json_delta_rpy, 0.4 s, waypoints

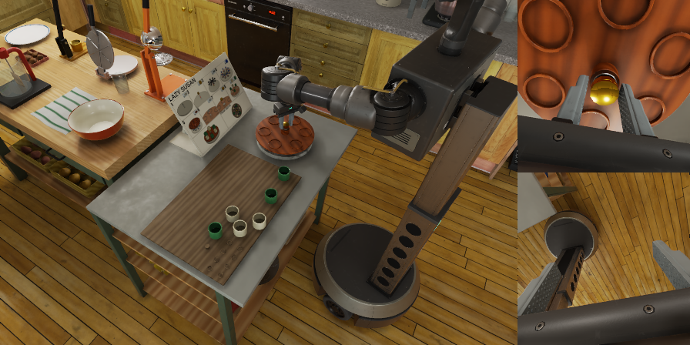R 323 -417 500, 0 0 -100, 0 -100 0, 110. L 542 100 97, 0 0 -100, 31 95 0, 37. Base. Camera -201 1068 1138, 46 -49 -75, -73 -68 0

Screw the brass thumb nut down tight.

{"right": {"position": {"x": 0.1, "y": 0.0, "z": 0.1}}, "left": {"position": {"x": 0.8, "y": 0.5, "z": -0.3}, "rotation": {"roll": 0.0, "pitch": 0.0, "yaw": 6.5}}}
